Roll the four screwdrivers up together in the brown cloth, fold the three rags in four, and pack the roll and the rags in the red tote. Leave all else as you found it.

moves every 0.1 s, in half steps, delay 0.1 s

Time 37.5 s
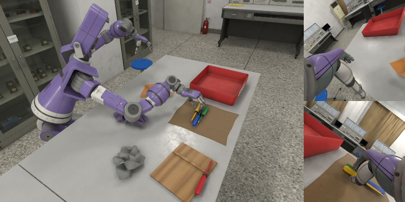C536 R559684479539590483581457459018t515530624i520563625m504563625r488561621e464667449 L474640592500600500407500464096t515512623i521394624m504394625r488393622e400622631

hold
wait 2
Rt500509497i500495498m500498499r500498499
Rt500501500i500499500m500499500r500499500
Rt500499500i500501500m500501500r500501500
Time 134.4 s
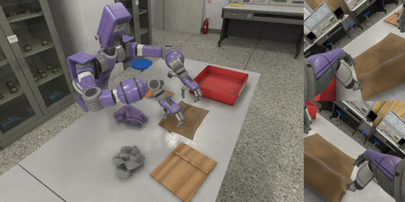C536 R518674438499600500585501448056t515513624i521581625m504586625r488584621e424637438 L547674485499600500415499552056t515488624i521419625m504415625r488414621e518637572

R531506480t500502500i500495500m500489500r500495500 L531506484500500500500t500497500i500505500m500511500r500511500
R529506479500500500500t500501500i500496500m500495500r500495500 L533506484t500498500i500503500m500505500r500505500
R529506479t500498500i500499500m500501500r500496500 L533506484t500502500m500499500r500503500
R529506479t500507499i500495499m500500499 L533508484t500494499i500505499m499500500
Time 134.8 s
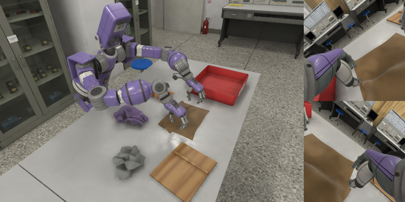C536 R524675433499600501585501448040t515519624i521573625m504575625r488576621e430637441 L554675482499600501415499552039t515481624i521427625m504426625r488425622e516637567

R531506482500500500500t500501500i500499500m500497500 L533508484500500500500t500499500i500501500m500502500
R531506482t500504500i500498500m500498500 L533506486t500496500i500502500m500502500r500501500
R531506480t501510498i500495499m500496499 L531506484t501490498i500505499m500504499
R529508479t500501500i501500500m499500500 L529508483t500501500i500499500m500501500
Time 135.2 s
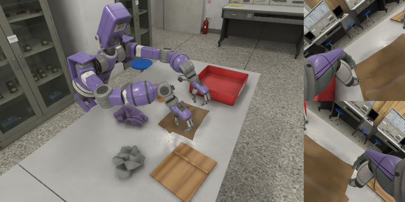C536 R530677429498600501586502448035t515522624i521571625m504574625r488573621e436637445 L560677479498600501415498552035t515478624i521429625m504426625r488427622e514637561

R521512485t500497501i500503501m500499501 L523512489
R512518491 L514516493
R508520494i500502500 L508520496
R506522496 L504522498
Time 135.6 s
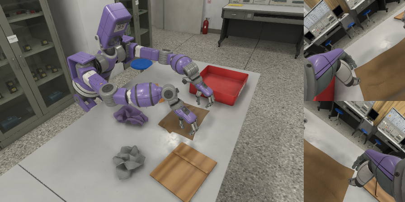C536 R534680427499600501586502448035t515522625i521572626m504572626r488573621e440638448 L564680476498600501415498552036t515479624i521428625m504428625r488427622e512638557

R504522498 L504522498500500500500
R504522498 L504522498
R504520498 L504522498
R504518498e504500504 L502518500
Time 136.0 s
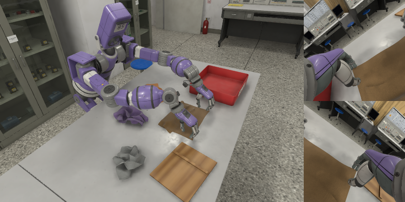C536 R535684426499600501585501448036t515522625i521572625m504572626r488573621e441640449 L565684476498600501415498552036t515479624i521428625m504428625r488427622e512640556

R502514498 L500514500
R500508498 L500508500
R500508500 L500508500
R500506500 L500506498
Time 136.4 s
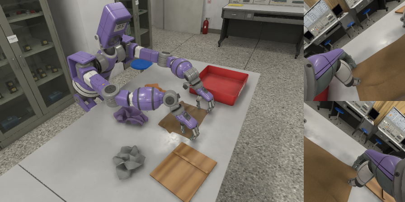C536 R536687426499600501585501448036t515522625i521572625m504572626r488573621e441641450 L566687476499600501415498552036t515479624i521428625m504428625r488427622e512641556

R500506500m500501500 L500506500
L500506500
Li500499501
Li500498501
Rt500504500i500498501m500498500r500497500 Lt500498500i500501500m500502500r500503500
R500506500500500500500t500506500i500496500m500495500r500495500 Lt500496500i500505500m500504500r500505500
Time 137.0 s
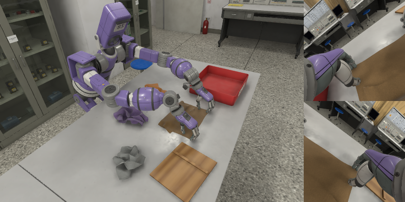C536 R536687426499600500585501448036t515522625i521572625m504572625r488573621e441641450 L566687476499600500415499552036t515479624i521429625m504428625r488427622e512641556

R500506500498500498500i500495500 L500506500500500500500t500496500m500504500r500505500
Rt500506500i500494500m500495500r500495500 L500506500t500496500m500504500r500505500
Rt500506500i500495500m500495500r500495500 Lt500496500i500505500m500504500r500505500
R502506498t500506500i500495500m500495500r500495500 L502506498i500505500m500504500r500505500
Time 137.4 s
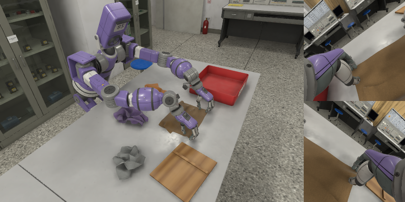C536 R536687426500600499585499448024t515527625i521566626m504566625r488567621e440641449 L566687476500600500415500552027t515475624i521433625m504433625r488433622e512641556

Rt500506500i500494500m500495500r500495500 Lt500496500i500505500m500504500r500505500
R504506496t500507499i500495500m500495500r500495500 L502506498t500496500i500505500m500504500r500505500
Rt500507499i500494500m500495500r500495500 Lt500496500i500505500m500504500r500505500
Rt500507499i500494500m500495500r500495500 L504506498t500496500i500505500m500504500r500505500
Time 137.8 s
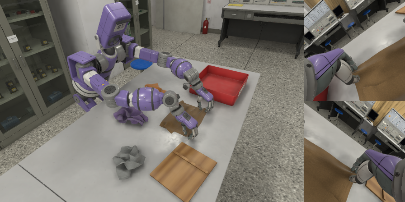C536 R536687426500600500586500448012t515533625i521560626m504560625r488560622e441641450 L566687476499600500415500552017t515471624i521440625m504438625r488440622e511641556

R502506498i500494500m500495500r500495500 Lt500495500i500505500m500504500r500505500
R504506496t500505500i500494500m500495500r500495500 L504506500t500495500i500505500m500504500r500505500
Rt499504500i500494499m500495500r500495500 L504506500t500495500i500505500m500504500r500505500
Rt500505500i500493499m500494500r500495500 L504506498t499495500i500505500m500504500r500505500
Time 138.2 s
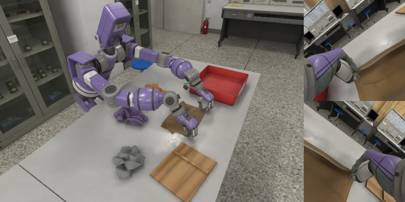C536 R537687425500600499586499448001t515537625i521553626m504554626r488554622e442641450 L567687475499600500415499552007t516466625i521446625m504443625r488446622e511641555

R502506498t500502499m500494499r500495500 Lt499494500i500505500m500504501r500505500
R502504496t500504499i500497499m500498499r500495500 L502504498t499494500i500505499m500504500r500505500
Rt501519494i499491496m500495497 Lt500493500m500505500
R502504498t503532487i498484493m500492495 L504504500t500496499m500506500
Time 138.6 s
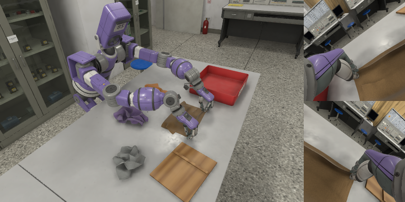C536 R537687425500600500585500448000t515536625i522550625m504551626r487548622e442641451 L567687475499600500415499552000t515464626i521449626m504448625r488452622e510641554

Rt504540480i497479490m501489494 Li500502499
Rt504540480 Lt501482494i499510497m500503498
R500502498 Lt503468487i498516493m500506495
Lt505458479i497522489m501509494
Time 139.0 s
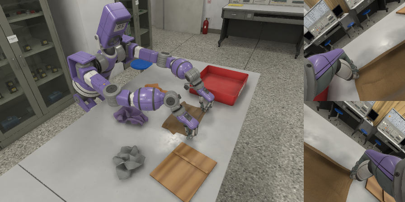C536 R537687425500600500586500448000t516539625i521550625m505549625r488547622e443641451 L567687475499600500415499552000t515463626i522450626m504451625r488453622e510641553

hold
Rt504538480i497478489 L502504502
hold
hold
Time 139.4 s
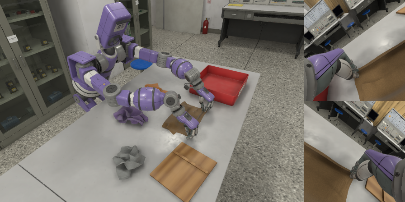C536 R537687425500600500586500448000t516539625i522550626m506549625r488547622e442641451 L567687475499600500415499552000t515462626i521449626m506451625r488453622e510641554

R500496500498500498500 L500496502500500496500
R498486500498500494500 L500488502498500494500
R498478502496500494500 L498480502496500494500
R496474502496502494500 L498474504494500492500e515488527
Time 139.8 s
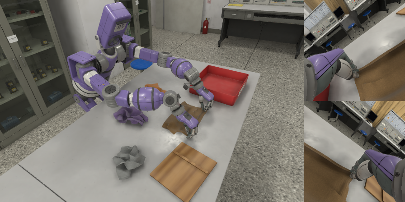C536 R537684425503600498585496448000t516539625i522551626m506549625r488547622e440640449 L567684475502600499415502552000t516462626i521449626m506451625r488453622e512641556

R496474504496500492500 L496474504494500492500
R494474502496500492500 L494476506494500492500
R492474504494500492500 L492476506494500492500
R490476505494500494500 L492476508496500494500
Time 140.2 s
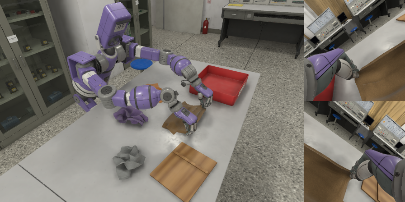C536 R536680425508600496585491448000t516539625i522550626m506549625r488547622e437640446 L566680476508600495415509552000t516462626i521449626m506451625r488453622e514639560

R490478505496500494500 L492476508496500494500
R490478505496500494500 L490476505494500494500
R490476505496500492500 L490476507494500492500
R488476507494500492500e477490485 L488476507496500492500
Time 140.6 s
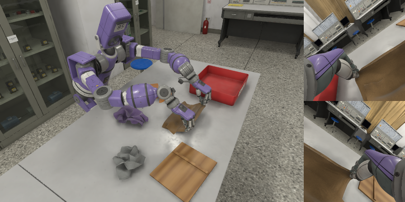C536 R535675427513599492584485449000t516539625i522550626m506549625r488547622e433639443 L564675477513599492416515551000t516462626i521449626m506451625r488453622e516638565

R486480507494500492500 L486478509496500492500
R484482509496500492500 L486482509494500494500
R484482509496500492500 L486482509494500494500
R486482509496500494500 L486482509496500492500
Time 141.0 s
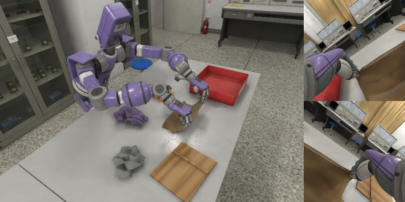C536 R532670428519598489583478449000t516539625i522550626m506549625r488547622e428638440 L562670478518598488417522551000t516462626i521449626m506451625r488453622e517637570

R486482509496500494500 L486482509496500492500
R488484507496500494500 L486486507496500494500
R492490504 L492490506
hold
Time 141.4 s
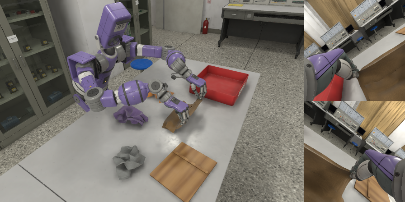C536 R529667430523596486582473450000t516539625i522550626m506549625r488547622e423638438 L559667480524596486418528550000t516462626i521449626m506451625r488453622e518637574

R500500500
hold
hold
R500496500498500498500 L500496500
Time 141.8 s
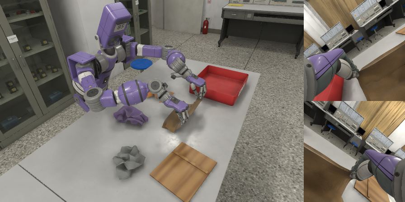C536 R529667430523596486582473450000t516539625i522550626m506549625r488547622e423638438 L559667480523596486418527550000t516462626i521449626m506451625r488453622e518637574

R498490500 L500492500500500498500
R498488500 L498488500498500498500
R498486500 L498488502498500498500e502488504
R500488500498500498500 L500488502
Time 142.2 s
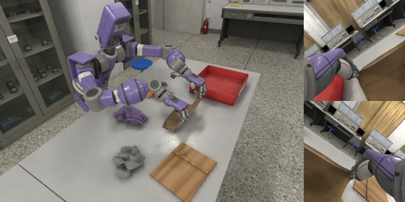C536 R529665430524596485582472450000t516539625i522550626m506549625r488547622e423637438 L559665480524596485418529550000t516462626i521449626m506451625r488453622e518637574

R500486500 L500486502500500498500
R498488500 L500486500498500498500
R498488500500500498500 L498488500
R498488500 L498488502498500498500
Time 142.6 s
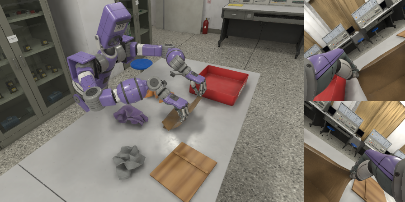C536 R529662430525595484582470450000t516539625i522550626m506549625r488547622e423636437 L558662480526595484419530550000t516462626i521449626m506451625r488453622e519635575

R500488500498500498500 L500488502
hold
hold
L500500500
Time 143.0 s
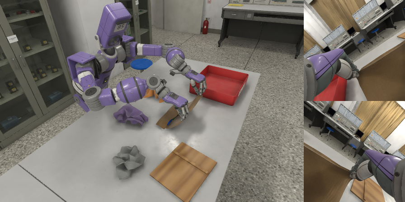C536 R529660430526595484581469451000t516539625i522550626m506549625r488547622e422636437 L558660480526595484419531550000t516462626i521449626m506451625r488453622e519634576

hold
hold
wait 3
R498500502
R490496505 L492496506
